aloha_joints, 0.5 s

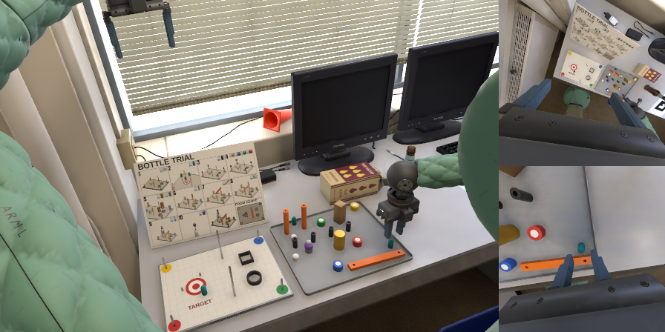R joints 65 76 -87 120 73 -74 54, 589 -436 804, 0 0 -100, -14 -99 0, 32. L joints 119 23 -96 65 -68 106 -136, 898 104 1413, 0 0 -100, 0 -100 0, 110. Torso joints 680. Base. Camera 67 251 1585, 77 -34 -54, -46 -88 -10
[2.081, 0.395, -1.672, 1.137, -1.183, 1.848, -2.369, 1.00, 1.127, 1.322, -1.511, 2.100, 1.274, -1.298, 0.951, 0.29, 0.680, 0.000, 0.000, 0.000]

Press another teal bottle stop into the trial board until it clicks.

[2.082, 0.395, -1.672, 1.139, -1.182, 1.848, -2.367, 1.00, 1.121, 1.320, -1.513, 2.097, 1.266, -1.292, 0.953, 0.29, 0.680, 0.000, 0.000, 0.000]
